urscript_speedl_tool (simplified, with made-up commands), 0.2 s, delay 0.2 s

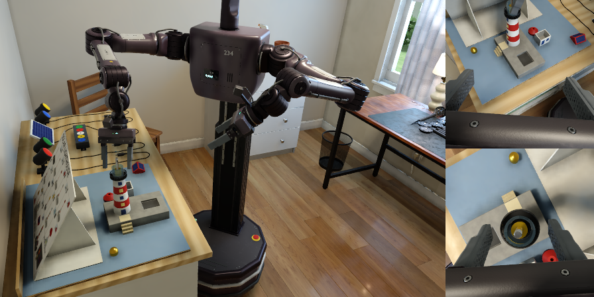R -315 646 989, 1 92 -38, -100 0 -4, 68. L 6 514 971, -77 63 10, 17 4 98, 110. Base. Camera 879, 3 50 87, 100 -5 0

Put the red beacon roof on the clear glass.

right: speedl(in_tool([0.011, 0.002, -0.050, 0.00, 0.00, 0.00]), a=5)
right: rq_move(98)
left: speedl(in_tool([0.000, 0.000, 0.000, 0.00, 0.00, 0.00]), a=5)
left: rq_move(0)
set_base([0.000, 0.000, 0.00])
